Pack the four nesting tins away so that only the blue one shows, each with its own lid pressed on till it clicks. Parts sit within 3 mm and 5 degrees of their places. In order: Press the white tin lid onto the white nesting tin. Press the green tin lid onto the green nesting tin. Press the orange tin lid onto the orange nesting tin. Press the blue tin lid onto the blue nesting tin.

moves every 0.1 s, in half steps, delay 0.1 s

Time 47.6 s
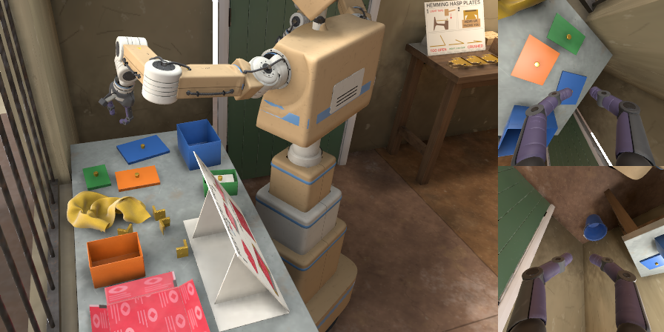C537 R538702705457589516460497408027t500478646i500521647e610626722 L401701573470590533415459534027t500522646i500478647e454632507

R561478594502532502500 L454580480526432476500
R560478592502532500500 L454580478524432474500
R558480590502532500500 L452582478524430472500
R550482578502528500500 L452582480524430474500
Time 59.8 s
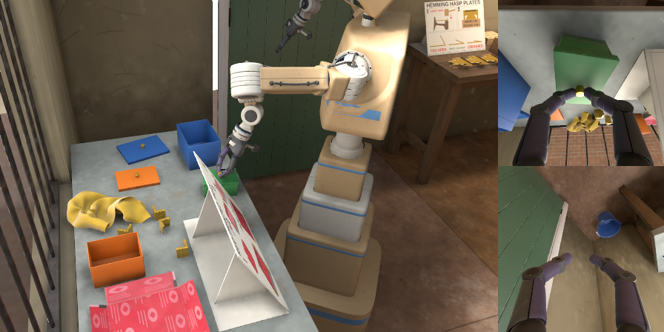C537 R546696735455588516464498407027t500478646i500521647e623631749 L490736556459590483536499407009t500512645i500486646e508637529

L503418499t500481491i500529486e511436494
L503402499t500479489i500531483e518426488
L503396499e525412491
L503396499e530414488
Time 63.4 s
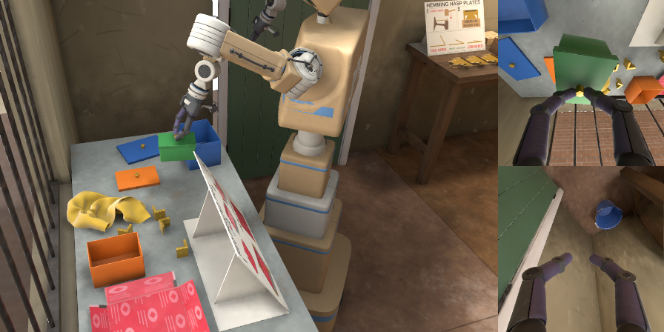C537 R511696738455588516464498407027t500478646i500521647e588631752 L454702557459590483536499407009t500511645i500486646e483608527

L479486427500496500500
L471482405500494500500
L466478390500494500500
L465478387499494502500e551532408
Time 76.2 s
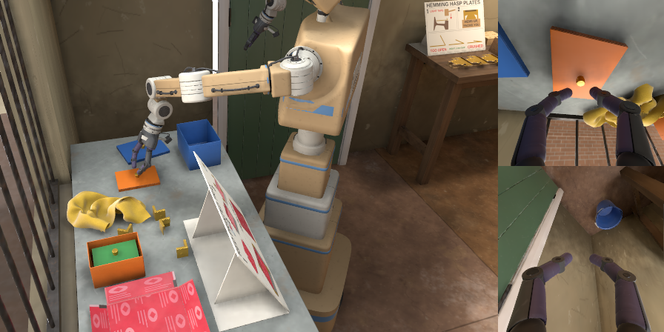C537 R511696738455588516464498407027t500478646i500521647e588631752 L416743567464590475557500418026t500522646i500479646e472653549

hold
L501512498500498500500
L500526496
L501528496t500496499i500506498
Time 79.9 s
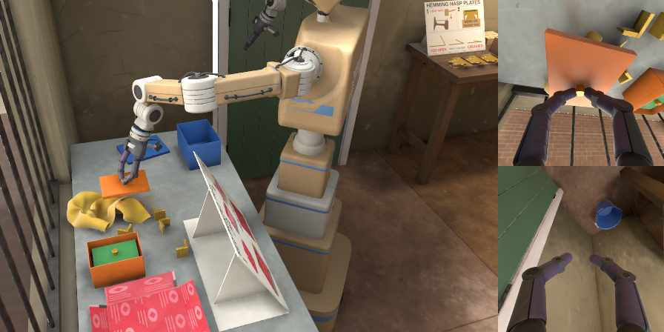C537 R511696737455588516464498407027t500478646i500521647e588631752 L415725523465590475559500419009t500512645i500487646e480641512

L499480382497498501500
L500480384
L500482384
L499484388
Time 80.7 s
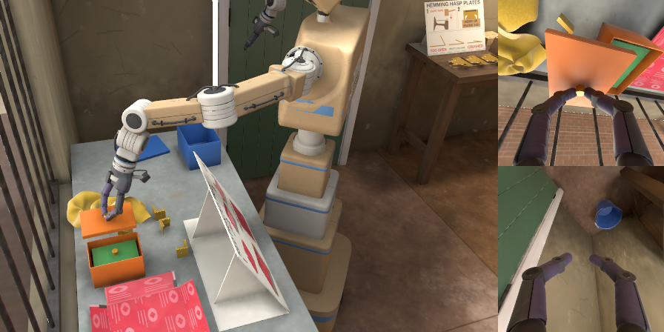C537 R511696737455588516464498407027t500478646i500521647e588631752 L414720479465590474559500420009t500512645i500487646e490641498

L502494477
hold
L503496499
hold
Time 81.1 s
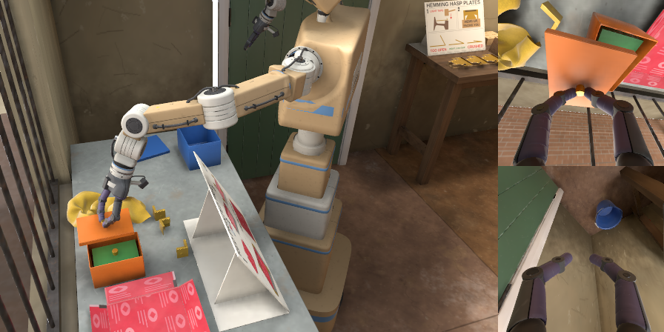C537 R511696737455588516464498407027t500478646i500521647e588631752 L414720475465590474560500420009t500512645i500487646e491642497

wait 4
L502494505
Le494492504
L502494505
hold
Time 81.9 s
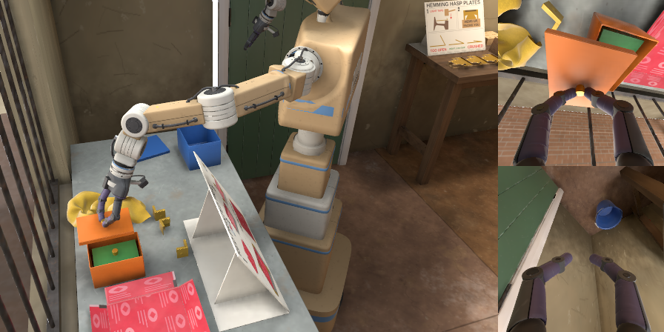C537 R511696737455588516464498407027t500478646i500521647e588631752 L414720476465590474559500420009t500512645i500487646e490640498

hold
L522496476499500502500
L540498453497500503500
L547504441
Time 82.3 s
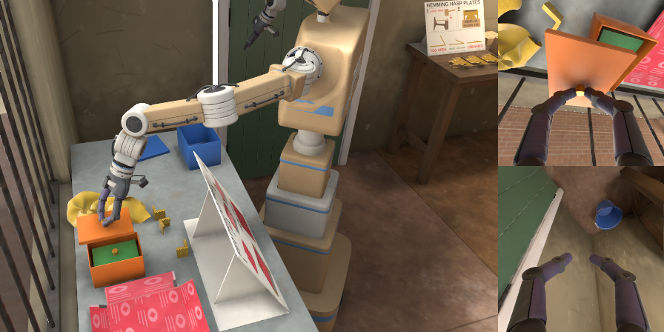C537 R510696737455588516464498407027t500478646i500521647e588631752 L416720473464589473560500420009t500512645i500487646e495641494

L540514447497500503500
L526526467
L511532487
L504526500
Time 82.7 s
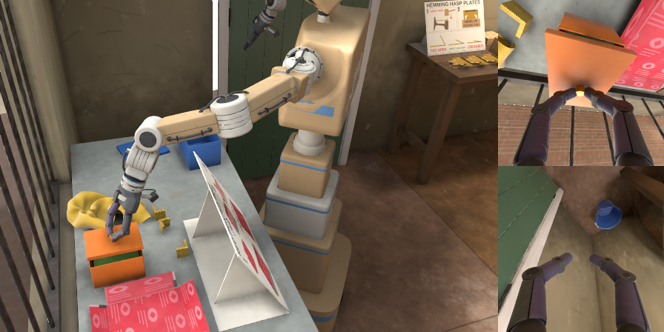C537 R511696737455588516464498407027t500478646i500521647e588631752 L422724464463588472560499420009t500512645i500487646e499643490

L502516501
L501506498
L500500496
L501500496504500500500
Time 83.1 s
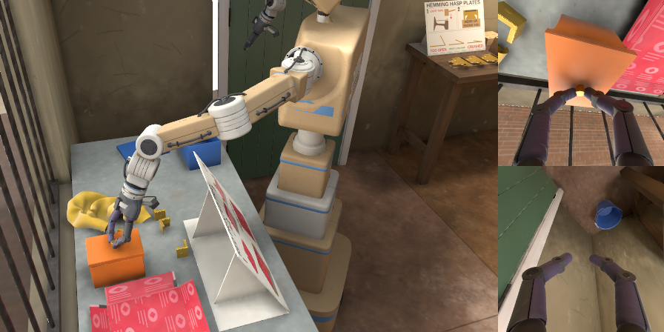C537 R511696737455588516464498407027t500478646i500521647e588631752 L422728464463588471560499420009t500512645i500487646e498644490

L503504499507500498500
L503508499
L502512501503500499500
L504516501
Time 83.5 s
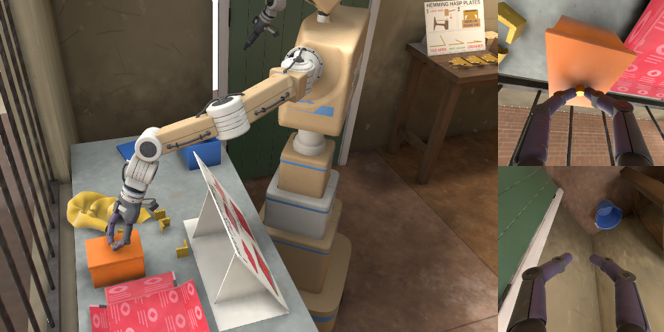C537 R511696737455588516464498407027t500478646i500521647e588631752 L422730463464590474560501420009t500512645i500487646e497645492

L504520501
L504522501
hold
L504510500
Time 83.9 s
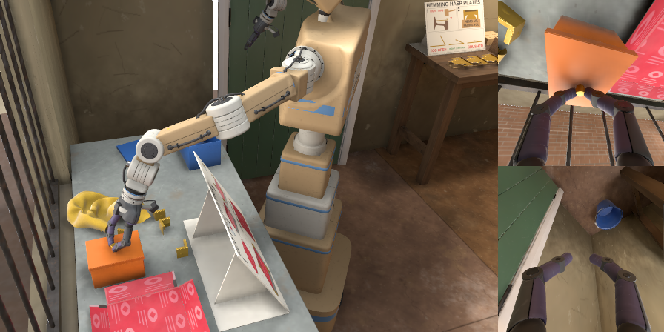C537 R511696738455588515464498407027t500478646i500521647e587631752 L422731463463589474560501420009t500512645i500487646e496646492

L504496500
L504478500
L504458500
L504436501
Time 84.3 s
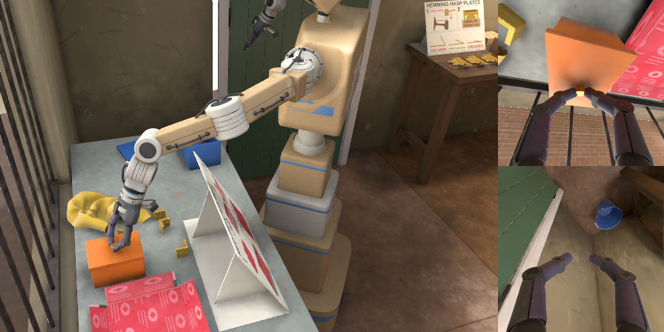C537 R510696737455588516464498407027t500478646i500521647e588631752 L422729463464590475560501420009t500512645i500487646e498644491

L503428503
L503446503
hold
hold
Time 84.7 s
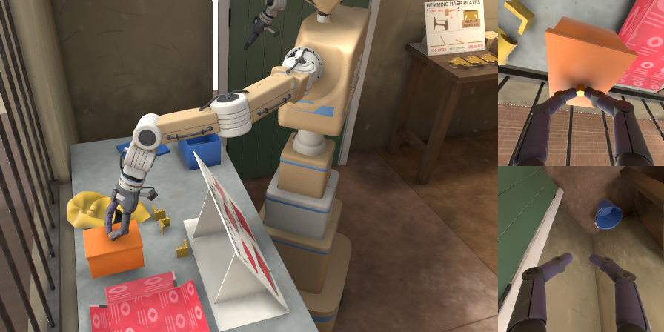C537 R511696737455588516464498407027t500478646i500521647e588631752 L422718463464590475560502420009t500512645i500487646e499641490

hold
hold
hold
hold
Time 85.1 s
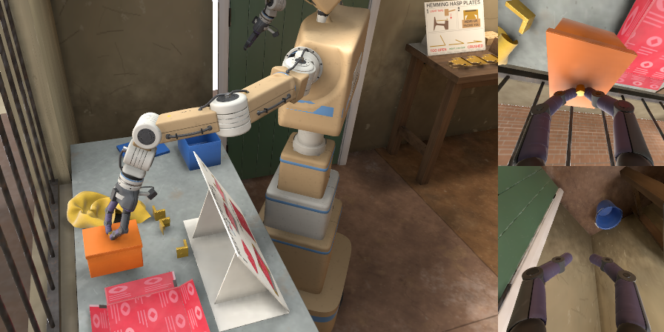C537 R511696737455588516464498407027t500478646i500521647e588631752 L422719463464590475560501420009t500512645i500487646e499641490

hold
hold
hold
hold
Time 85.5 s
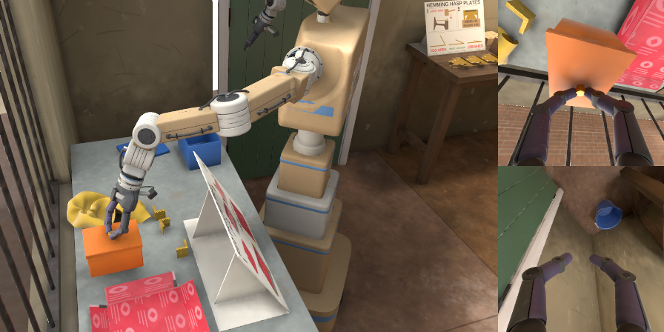C537 R511696737455588516464498407027t500478646i500521647e588631752 L422719463464590475560501420009t500512645i500487646e499641490

hold
hold
L508480514500504500500
L512464530500508500500
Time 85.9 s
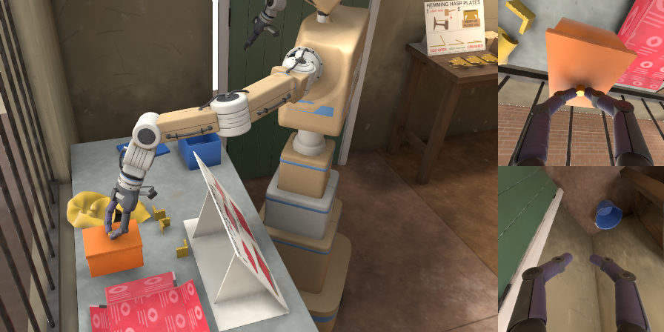C537 R511696737455588516464498407027t500478646i500521647e588631752 L422719463464590475559501420009t500512645i500487646e500641489

L521448556500516500500
L529442578500524500500
L533442592500528500500
L535444597500530500500
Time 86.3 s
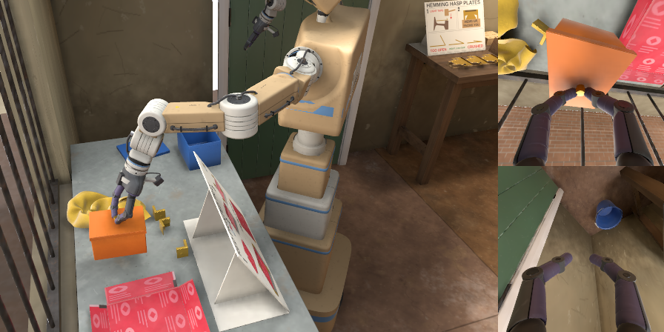C537 R511696737455588516464498407027t500478646i500521647e588631752 L426709476461590479549501413009t500512645i500487646e507639484

L533444601502532501500
L534446599503532499500
L533452592501530498500
L529460584501526498500
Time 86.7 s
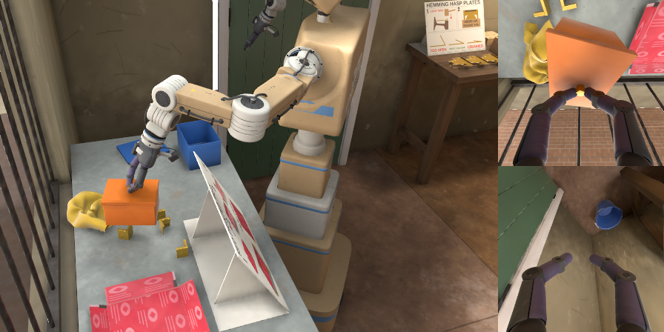C537 R511696737455588516464498407027t500478646i500521647e588631752 L431700493457589487531502405009t500512645i500487646e510639483

L528468586501526498500e493482508
Re498496499 L531476596503530499500e491476507
L536482606502534501500e487476512
L540490612501536498500
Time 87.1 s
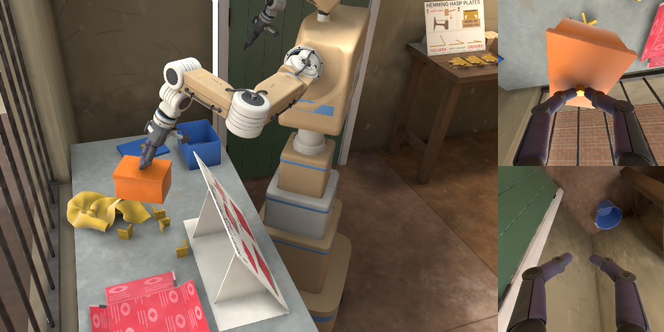C537 R511696737455588516464498407027t500478646i500521647e588630752 L438694514455589497509501400009t500512645i500487646e508635484

L540494610501536498500
L539498614503536499500
L536498611503534499500
L538498612501536498500e458468537
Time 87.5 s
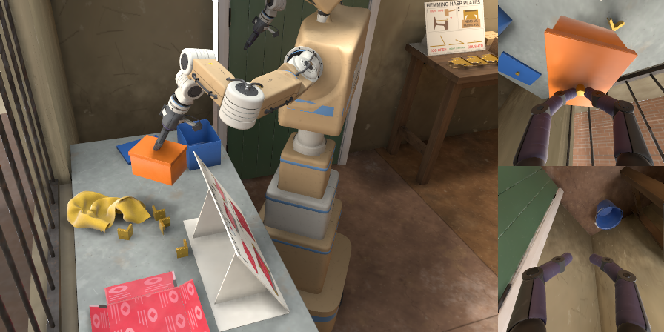C537 R511696737455588516464498407027t500478646i500521647e588630752 L445694537456589508485501401009t500512645i500487646e502631488

L538496612503536499500e457466543
L538496612503536499500e454466551
L538496612503536499500e453464559
L538498612503536499500
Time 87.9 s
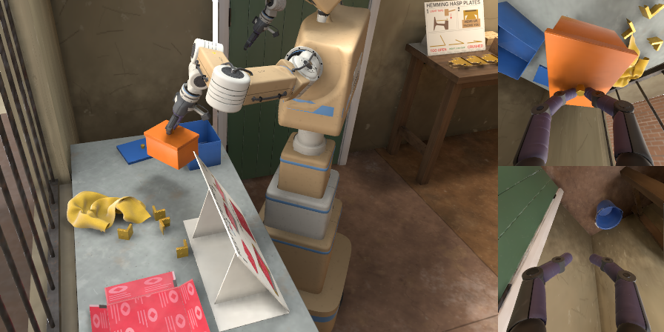C537 R511696737455588516464498407027t500478646i500521647e588630752 L452694560459589519461501408009t500512645i500487646e493623498

L538498612503536499500
L536496611502536501500
L536496611502536501500
L537496609501534498500
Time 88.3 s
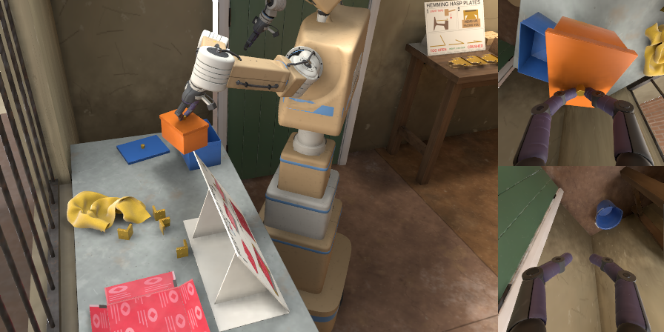C537 R511696737455588516464498407027t500478646i500521647e588630752 L459695583465589528439501420009t500512645i500487646e483619514

L535496602501532498500e469484585
L530496587502528501500e477490570
L523496563502522501500e485496550
L515496534502512501500e492500527
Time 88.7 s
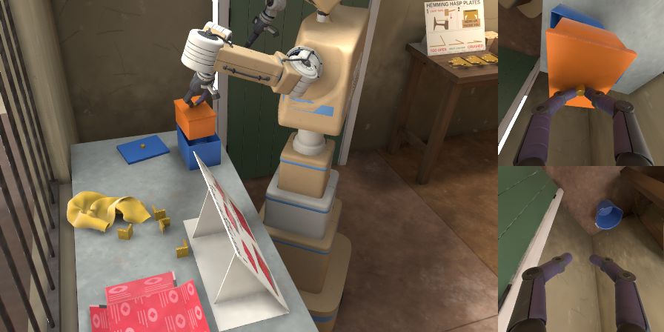C537 R511696738455588516464498407027t500478646i500521647e588630752 L465695603472589535424501435009t500512645i500487646e478616529

L508496514502506501500e497502512
Le499502502
hold
hold
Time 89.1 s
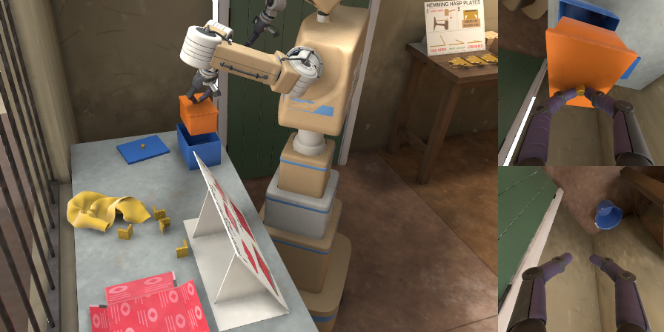C537 R511696737455588516464498407027t500478646i500521647e588630752 L467695606473589536421502438009t500512645i500487646e478616530

hold
hold
hold
hold
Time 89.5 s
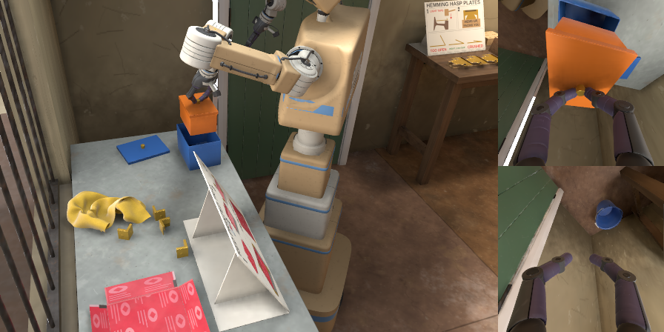C537 R511696738455588516464498407027t500478646i500521647e588630752 L466695606473589536421502438009t500512645i500487646e478616530

L502496494
hold
L502496494
hold
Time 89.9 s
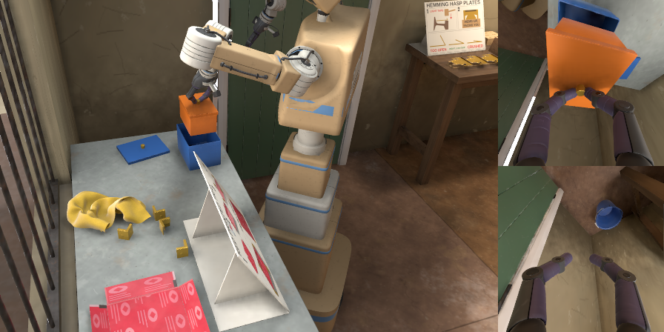C537 R511696738455588516464498407027t500478646i500521647e588630752 L466695606473589536421502438009t500512645i500487646e478617530

hold
hold
hold
hold
